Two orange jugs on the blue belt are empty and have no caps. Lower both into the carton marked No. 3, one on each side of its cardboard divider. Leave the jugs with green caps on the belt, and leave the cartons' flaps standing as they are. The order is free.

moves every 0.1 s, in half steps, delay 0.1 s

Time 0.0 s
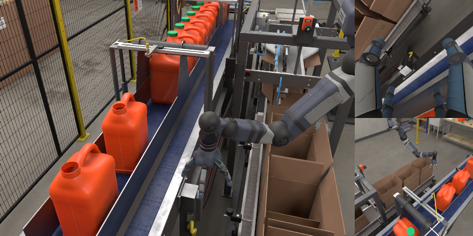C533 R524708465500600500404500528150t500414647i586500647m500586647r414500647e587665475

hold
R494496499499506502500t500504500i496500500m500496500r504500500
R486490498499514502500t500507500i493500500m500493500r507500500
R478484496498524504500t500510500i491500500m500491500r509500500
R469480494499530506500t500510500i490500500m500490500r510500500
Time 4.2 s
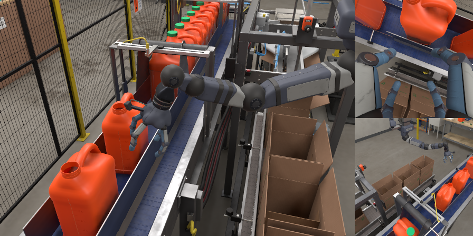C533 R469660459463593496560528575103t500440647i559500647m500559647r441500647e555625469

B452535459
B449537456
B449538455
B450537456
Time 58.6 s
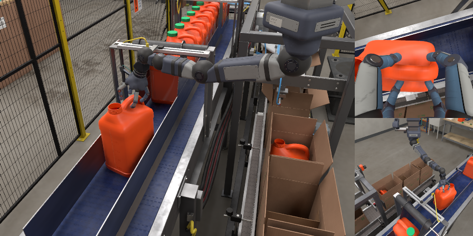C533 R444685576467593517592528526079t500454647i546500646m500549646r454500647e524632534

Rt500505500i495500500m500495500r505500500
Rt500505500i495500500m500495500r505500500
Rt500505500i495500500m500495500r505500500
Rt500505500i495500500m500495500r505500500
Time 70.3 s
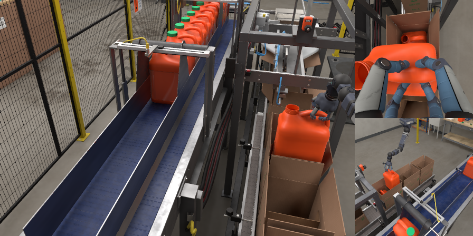C533 R668707573499590544545540420031t500476644i520495643m497523645r472508642e671663480

R497522501t499524485
R496536500501502498500t499524485
R496546500t499524485
R496554500t499524485
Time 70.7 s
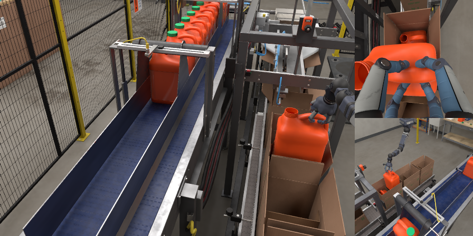C533 R667713573500590544544540420030t500476644i520495643m497523645r472508642e670664479

R500560500502500501500
R498564499
R500568500
R499568502
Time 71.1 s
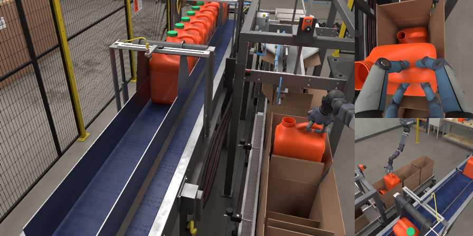C533 R667727573500590545544540420030t500476644i520495643m498523645r473508642e670664478

R499566502
R500544500
R500514500
hold
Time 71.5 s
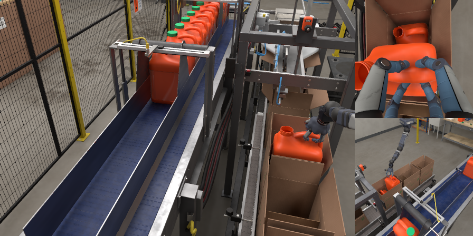C533 R667739573500589545544540420030t500476644i520495643m498523645r473508642e670660482

R499498502
hold
hold
hold
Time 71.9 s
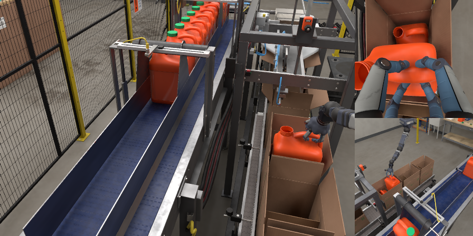C533 R667739573500589545544540420030t500476644i520495643m498523645r473509642e670660482

R500502500
R500510500e498514499
R499520502e499526497
R499530502e499536497
R501538503e500538500
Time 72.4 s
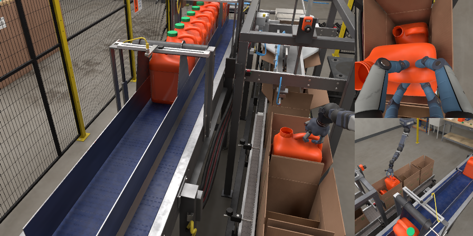C533 R667742573500589545544540420030t500476644i520495643m498523645r473509642e670663482

R502546501e500538504
R502550501e499532506
R500544500e498534504
R499536502e498540499
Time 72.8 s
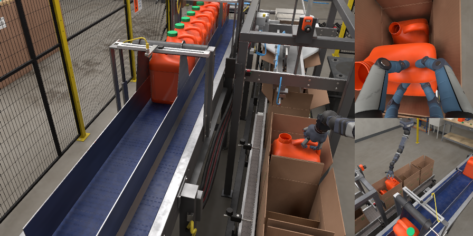C533 R667752573500589545544540420030t500476644i520495643m498523645r473509642e670670483

R499538502e498540499
R500538500e498542499
R500536500e499542497
R499538502e500538500
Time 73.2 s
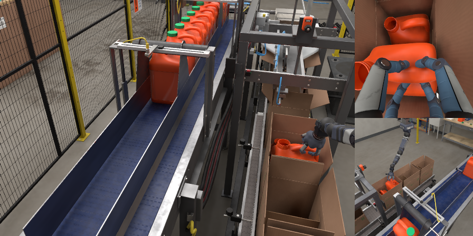C533 R667761573500589545544540420030t500476644i520495643m498523645r473509642e670679483

R499538502e500542500
R501538503t499524485m519469478r524473487e499544497
R502540501e501544498
R502542501e500540500
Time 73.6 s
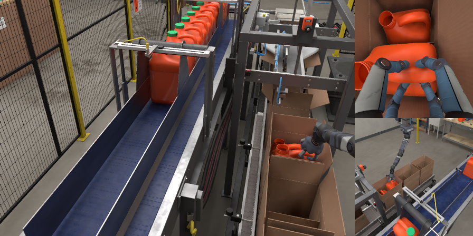C533 R667770573500589545544540420030t500476644i520495643m498523645r473509642e670688483

R499538502e499542497
R499538502e498542499
R500540500e498542499
R500538500e499542497
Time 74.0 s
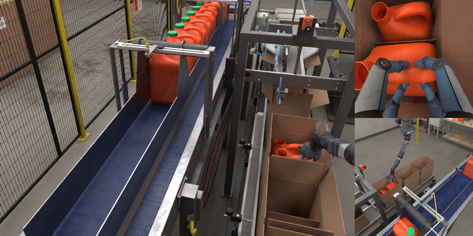C533 R667779573500589545544540420030t500476644i520495643m498523645r473509642e670697483

R499536502e498540499
R501536503e498542499
R501538503e499544497
R500538500e500546496
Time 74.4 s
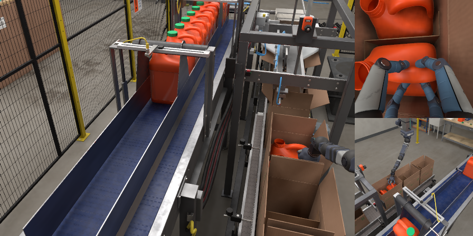C533 R667788573500589545544540420030t500476644i520495643m498523645r473509642e670706483

R500534500e499548493
R500524500e500548491
R499514502e500528496
Re500508500
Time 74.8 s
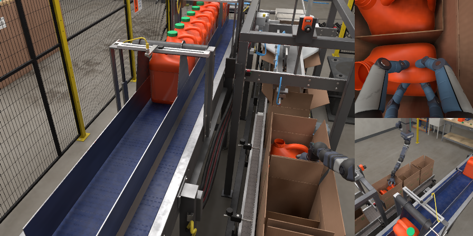C533 R667796573500589545544540420030t500476644i520495643m498523645r473509642e670716482

hold
hold
R500502500500500500500t499518490i477515487m511475485r518481493
R498500499t500505498i493503498m503493497r505494499
Rt500499500i500500501m501500500r500500501
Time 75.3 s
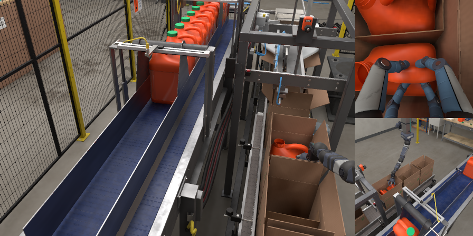C533 R667796573500589545544541420030t500476644i520495643m498523645r473509642e670717482

R498498499i501501500m501500500r499500500
R498496499m501500500
R499494497t500500499i501502500m501500500r499498500
R500492500t500497500i503502500m502502499r497498500
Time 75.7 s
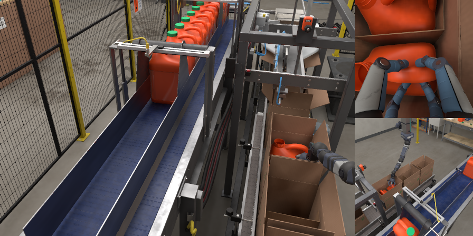C533 R667796573500589545544541420035t500474645i522493644m496525646r471511642e670718481

R500492500t500491501i512504501m503510499r490496502
R500492500t500485502i520504502m504517500r483495503
R498494499t500485502i520504502m504520499r481491503
R498496499t500488501i515503501m503519499r485496502
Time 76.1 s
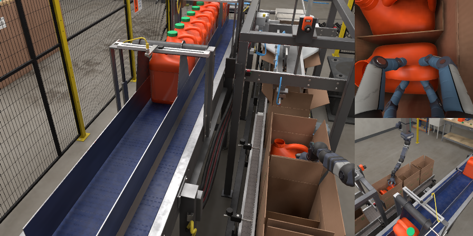C533 R666794573500589545544541420054t500465645i532497645m498535646r462507644e670720480

R498494499m500507500r489495501
R500484500m499500501r493495500
R500472500r500497500
R501456498i500500501r504499500
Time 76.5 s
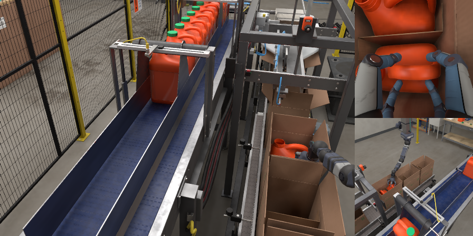C533 R666792573500589545544541420080t500454646i547500646m500549646r446501646e670721479

R501442498r505501500
R500426500r504501500
R499412502r504500500
R499406502499500502500
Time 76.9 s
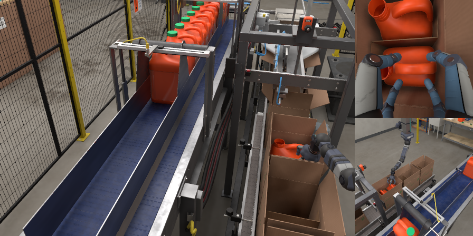C533 R666781572500589545544541420078t500453646i547500647m500548646r449500646e669723477

R499404502498498504500
R502402501
R502402501r501500500
R499402502
